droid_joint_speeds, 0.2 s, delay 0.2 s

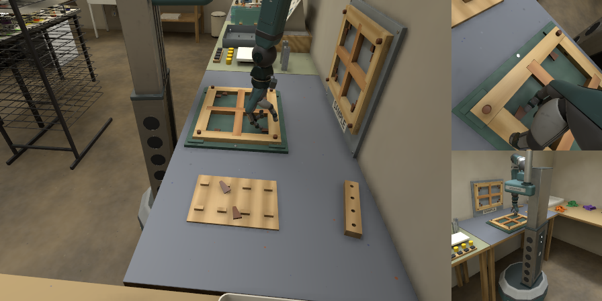R joints 43 74 115 -8 147, 323 -234 851, 59 -10 -80, -79 14 -60, 28, tips 15 16 124, 15 76 125, 7 44 74. Torso joints 900. Base. Camera 113 -1041 1366, 6 79 -62, 100 -7 1

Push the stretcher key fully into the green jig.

[0.02, 0.00, -0.01, 0.01, -0.02, 0.86, 0.000, 0.000, 0.000, -0.002, 0.005, 0.005, 0.000, 0.000, 0.000, 0.000, 0.000, 0.000, 0.00]
